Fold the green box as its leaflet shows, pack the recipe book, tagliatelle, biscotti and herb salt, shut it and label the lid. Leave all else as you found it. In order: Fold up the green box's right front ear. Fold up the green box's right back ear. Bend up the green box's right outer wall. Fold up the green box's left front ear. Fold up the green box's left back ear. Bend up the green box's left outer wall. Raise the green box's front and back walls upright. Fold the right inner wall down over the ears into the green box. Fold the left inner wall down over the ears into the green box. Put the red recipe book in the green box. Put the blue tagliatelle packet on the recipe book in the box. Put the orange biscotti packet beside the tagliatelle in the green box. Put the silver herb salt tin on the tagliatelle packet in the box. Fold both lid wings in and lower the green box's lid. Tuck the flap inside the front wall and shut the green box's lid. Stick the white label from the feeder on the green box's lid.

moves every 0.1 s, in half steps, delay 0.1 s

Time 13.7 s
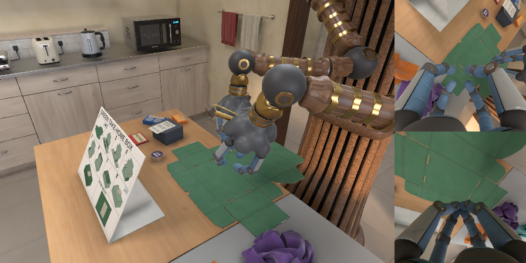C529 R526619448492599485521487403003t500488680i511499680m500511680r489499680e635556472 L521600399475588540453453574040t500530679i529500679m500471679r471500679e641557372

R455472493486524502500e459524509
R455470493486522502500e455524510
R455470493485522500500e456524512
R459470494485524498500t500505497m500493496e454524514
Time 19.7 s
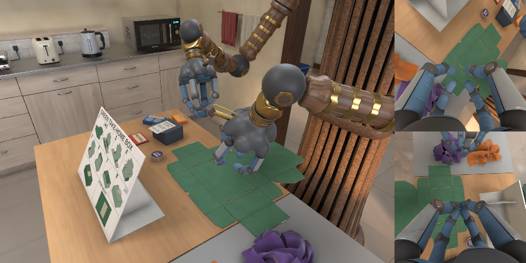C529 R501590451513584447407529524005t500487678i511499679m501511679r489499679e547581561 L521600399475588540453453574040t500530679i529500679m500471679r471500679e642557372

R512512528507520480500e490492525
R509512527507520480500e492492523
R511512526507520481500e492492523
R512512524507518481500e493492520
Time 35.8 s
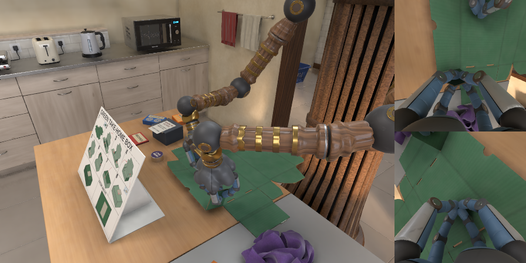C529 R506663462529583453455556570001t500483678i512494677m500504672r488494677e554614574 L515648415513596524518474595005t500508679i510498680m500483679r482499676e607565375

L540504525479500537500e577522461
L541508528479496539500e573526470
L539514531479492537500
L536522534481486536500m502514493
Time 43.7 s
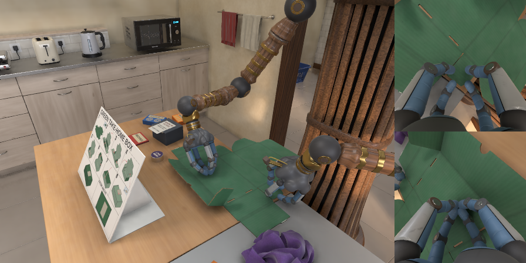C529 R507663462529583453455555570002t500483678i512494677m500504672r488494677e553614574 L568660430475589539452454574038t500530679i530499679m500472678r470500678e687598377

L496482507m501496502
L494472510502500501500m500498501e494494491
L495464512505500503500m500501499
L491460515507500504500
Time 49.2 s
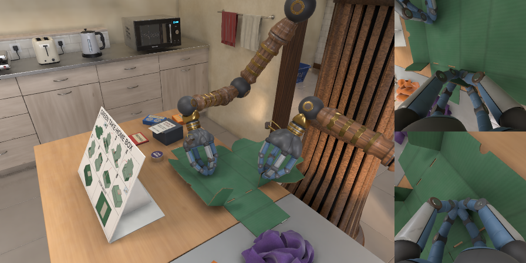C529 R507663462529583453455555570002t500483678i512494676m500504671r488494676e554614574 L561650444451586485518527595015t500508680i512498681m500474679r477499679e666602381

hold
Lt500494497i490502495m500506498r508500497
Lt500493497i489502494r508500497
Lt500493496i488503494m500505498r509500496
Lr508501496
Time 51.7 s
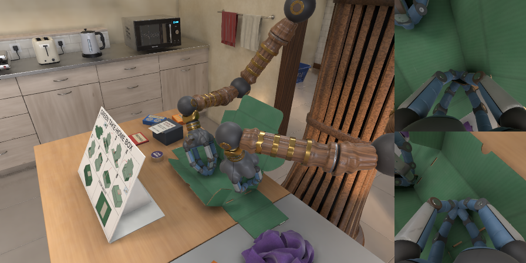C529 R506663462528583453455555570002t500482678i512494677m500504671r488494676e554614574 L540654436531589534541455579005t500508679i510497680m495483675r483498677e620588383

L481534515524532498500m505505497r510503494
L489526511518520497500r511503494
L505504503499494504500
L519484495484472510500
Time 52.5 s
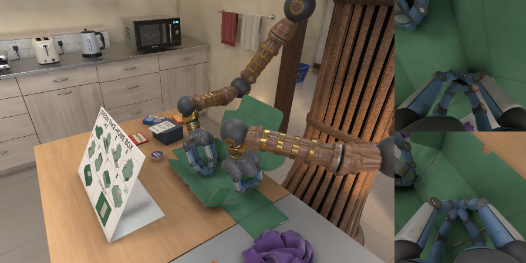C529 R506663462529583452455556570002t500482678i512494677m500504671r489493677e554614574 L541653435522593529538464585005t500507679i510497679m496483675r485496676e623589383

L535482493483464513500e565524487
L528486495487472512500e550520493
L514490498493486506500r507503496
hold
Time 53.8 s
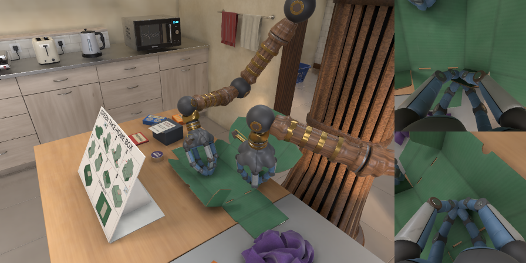C529 R506663462528583453455555570002t500482678i512494677m500503671r488493676e554614574 L547649434507598521519478596008t500510680i513497680m496482674r483497677e638594379

Lt500517500i515502499m502483503r486502501
Lt500519500i518502499m502479503r482502501
Li513502500m502484502r486502501
Lm502492501
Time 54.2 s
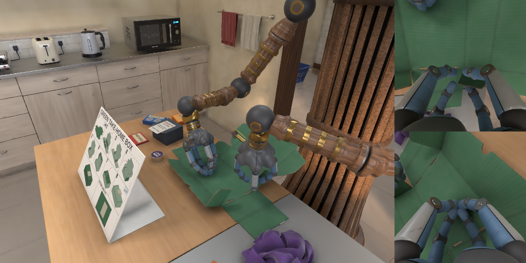C529 R506663462528583452455555570002t500482678i512494677m500504671r488493676e554614574 L547649434507598521519478596038t500525679i524499679m498468677r470498678e638594379

Lm501499501r496501501
Lm501502501r499501501
Lm500504501
L501496504506498492500m500504500
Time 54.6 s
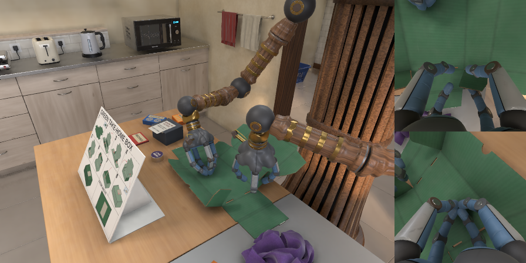C529 R506663462528583452455555570002t500482678i512494677m500504671r488493677e554614574 L547649434507598521519478596051t500531679i531500679m500460678r462499679e638594379

L503488512525498477500m500505500e469484502
L501480529532498471500m500505500e457470493
Ri498505500 L496484549515498488500m500504500e467482500
L492498564501498504500e481504515
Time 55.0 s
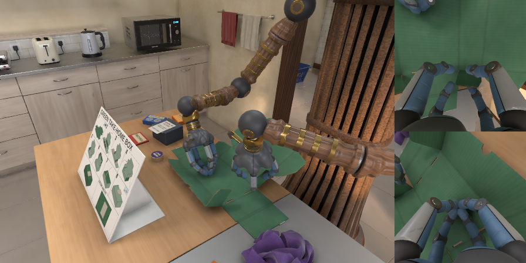C529 R506663462528583452455555570002t500482678i512494677m500503671r488493677e554614574 L548647438520591536513461591046t500531679i532500679m500466679r461500679e631590379

L492516572496500509500m500502500e484516525
L495532568494500508500e481518530
L498544554497500503500e487518528
L500532531r501500500
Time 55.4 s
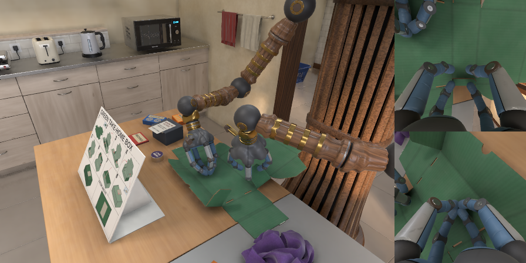C529 R506663462528583452455555570002t500482678i512494677m500504671r488494677e554614574 L546650452516593533515465592045t500531679i532500679m500467679r462500679e628593383

L498492499m500502499r502500500
L495454466503498503500r504500500
L499440449505498505500r504500500
L505440441507498504500r505500500
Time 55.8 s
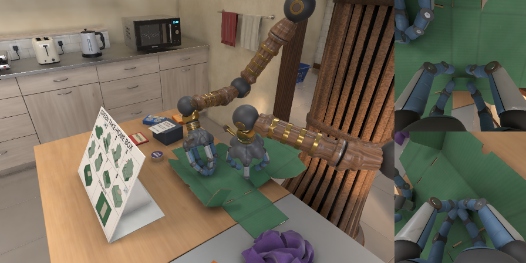C529 R506663462528583452456556570002t500482678i512494677m500503671r488493677e554614574 L545649452515593533515465592043t500531679i532500679m500468679r463500679e628593384

L507440434510496506500e538484463
L516450427510488506500e557494464
Rm502508504 L535478422505472505500e587516477
L548504423503460503500e610534494
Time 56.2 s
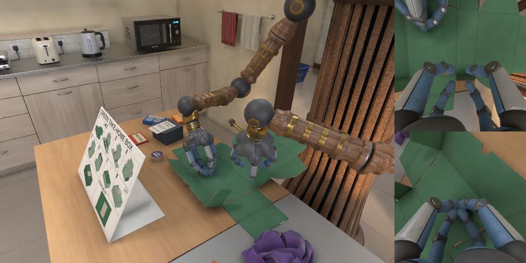C529 R506663462528583452456556570002t500482678i512494677m500503671r488493677e554614574 L548636436507591540510459591043t500531679i532500679m500469679r468500679e644593375

L554518430501456502500e614540507
L553526436501456502500e610540518
L551528437502456501500e607530521
L550526437502458501500e604504501
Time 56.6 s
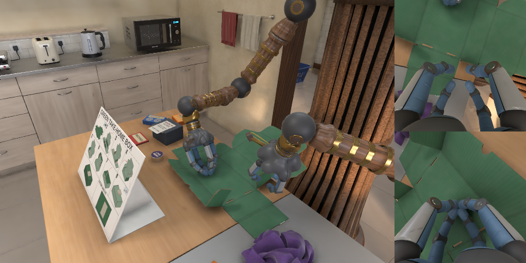C529 R506663462528583452456555570002t500482678i512494677m500504671r488494677e554614574 L558640422492591541484458589043t500531679i532500679m500469679r468500679e664600378

L549524442504460501500e599488492
L547524444506462500500e589500509
L536518457506470500500
L517510479502486499500
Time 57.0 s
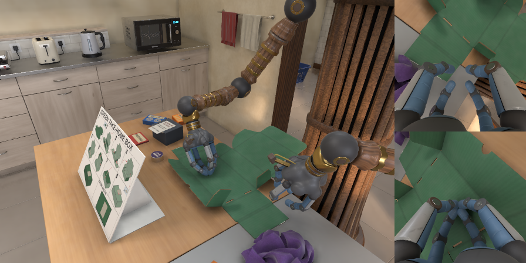C529 R506663462528583452456555570002t500482678i512494677m500504671r488494677e554614574 L568645408477589540457454578043t500531679i532500679m500469679r468500679e687601380

hold
L499500502499500498500
hold
hold
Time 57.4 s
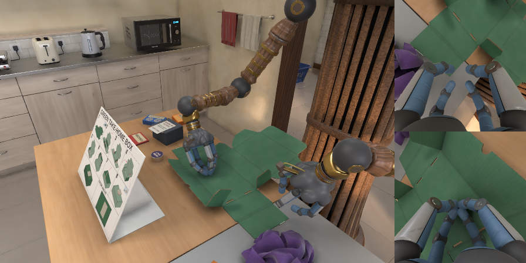C529 R506663462528583452455555570002t500482678i512494677m500504671r488494677e554614574 L570647405475588540452453574043t500531679i532500679m500469679r468500679e691602382

L499522496500502500500
L495544491500504500500
L493550489
L494544491498502501500
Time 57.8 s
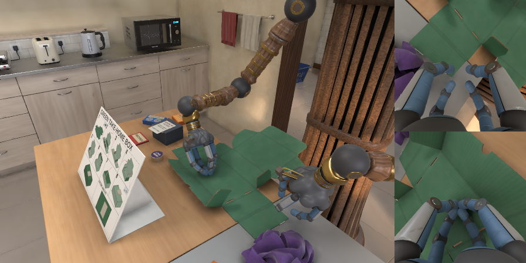C529 R506663462528583452455555570002t500482678i512494677m500504671r488494677e554614574 L570652404475588540453453575043t500531679i532500679m500469679r468500679e690603383

L496532499
L495520505
L495510512e494500500
Rr501505500 L493502514m500499501
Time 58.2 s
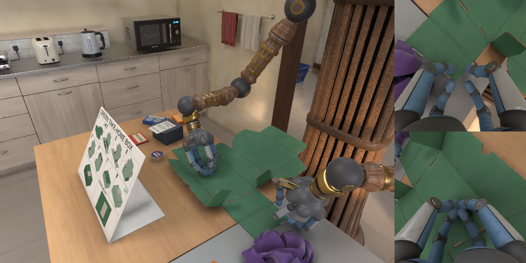C529 R506663462528583452455555570002t500482678i512494677m500504671r488494677e554614574 L569659404476588540454453575042t500531679i532500679m500470678r468500679e689604385

Lm500497502
L498502509
L498502507m500498501
L498502507m500498502
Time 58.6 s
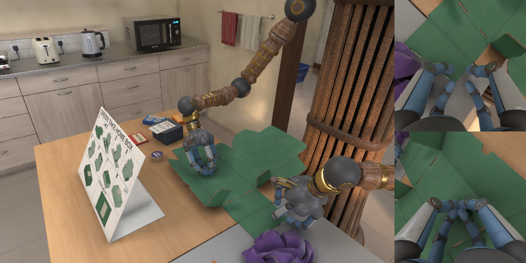C529 R506663462528583452455555570002t500482678i512494677m500504671r488494677e554614574 L568659405476589539454454576043t500531679i532500679m500469678r468500679e689604385

L498502507m500498502
L498492509505500503500
L497480511509500504500
L495468512514500507500
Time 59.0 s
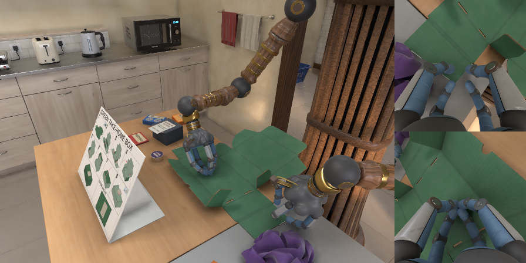C529 R506663462528583452455555570002t500482678i512494677m500504671r488494677e554614574 L568658405475588540454452575047t500531679i532500679m500465681r468500679e689604385

L493460514517500510500m500504498
L489454520523500515500m500508497
L485452529527500516500m500513495
L480456541524502514500m501519494e497516519
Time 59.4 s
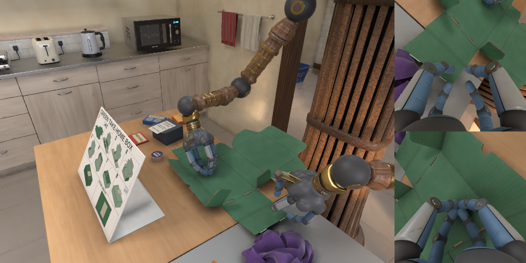C529 R506663462528583453455555570002t500482678i512494677m500504671r488494677e554614574 L567650407470582549457442569058t500531679i532500679m499454683r468500679e690605387

Rr500504501 L472462549523502515500m503522493e489516520
Rt500503499 L470464551518502512500m505520494
L479468539510500506500m503506499
Ri498504500 L505480495502500501500m500497502
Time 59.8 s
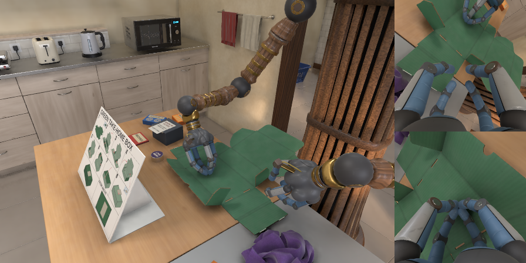C529 R506663462528583453455555570002t500483678i512494677m501504671r489495676e554614574 L562641415464571560463430561039t500531679i532500679m500473677r468500679e689608390

Rr500504501 L527500455498500499500m499493503
L537524438495500497500
L535542443495500497500
L526554458495500497500e516494498
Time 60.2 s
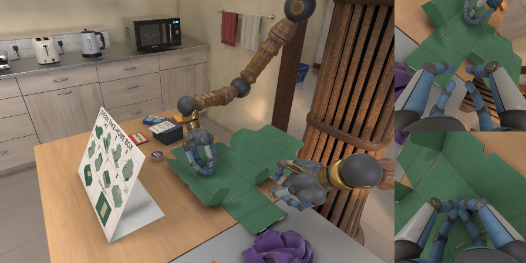C529 R506662462528583453455555570002t500483678i512494677m501504671r489495677e554614574 L566641409464572559463431562042t500531679i532500679m500470678r468500679e692607389

L518560473495500497500e508498500
Ri499504500 L507558486
L502548499
L501526504
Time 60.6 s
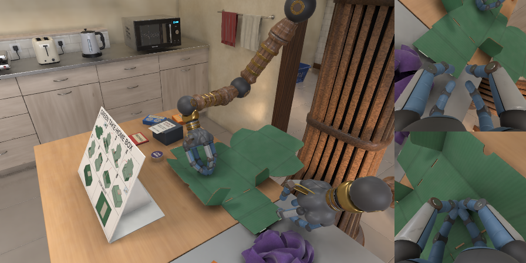C529 R506662462528583453455555570002t500483678i512494677m501505671r489495677e554614574 L570655402465574557462433563043t500531679i532500679m500469679r468500679e694608391

Ri499503500
Rm500507504
hold
hold
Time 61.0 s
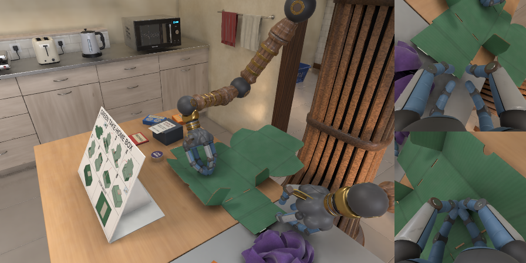C529 R506662462528583453455555570002t500483678i512494677m501505671r489495677e554614574 L570657402465574557461433563043t500531679i532500679m500469679r468500679e695608392

L498502507490500494500
L494508518477498485500
L494510524473496482500
L494506522476498486500
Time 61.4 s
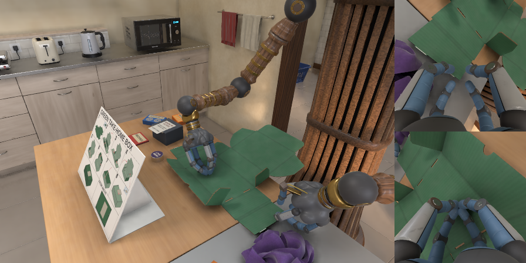C529 R506662462528583453455555570002t500483678i512494677m501505671r489495677e553614574 L570658404470582548456443570042t500531679i532500679m500470678r468500679e693607390

L493504520483498490500m500498501
L493504519
Rr500503501 L493502512m500497501
hold
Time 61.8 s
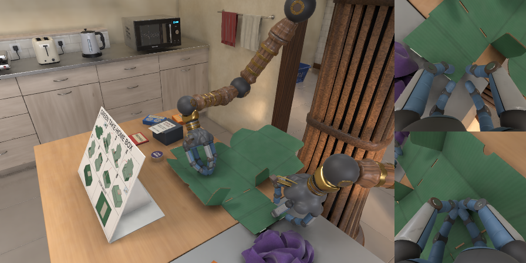C529 R506662462529583453455555570002t500483678i512494677m501505671r489495677e553614574 L568659407475589539452454574042t500531679i532500679m500470678r468500679e689606387

Lm500497501
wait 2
Rm499507504 L498496507502502501500m500498502
L495486512505502503500e499498498
L493476514510500508500e502500501
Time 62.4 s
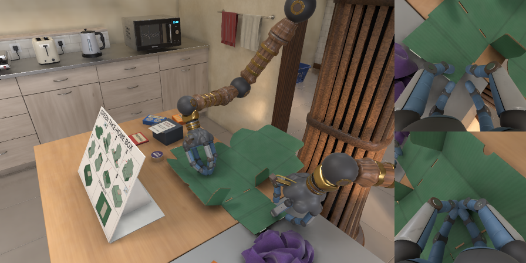C529 R506662462529583453455555570002t500483678i512494677m501505671r489495677e553614574 L568659407475589539452454575045t500531679i532500679m500467679r468500679e689606387

L493464514517500510500
Rr500504500 L490458517522500513500m500508498
L486456524525500516500m500511497
L480456534527500516500m500514496
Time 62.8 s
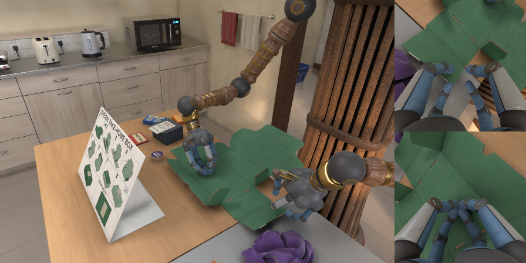C529 R506662462528584453455555570002t500483678i512494677m501505671r489494677e553614574 L567651409470583547455444570054t500531679i532500679m500458682r468500679e690606388

L479460537524500514500m500509497
L479460537517500510500m500507497
L480460534508500506500
L496474507
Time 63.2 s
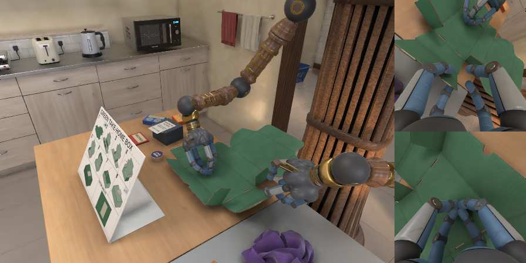C529 R506663462528584453455555571002t500483678i512494677m500504671r489494677e553614574 L561641418462571560462429559041t500531679i532500679m499471678r468500679e688610393

L521492470498500499500m501502499e514486484
L535514445495500497500e526482481
Ri499503500 L538534440495500497500m501501500
L530550451495500497500m501500500
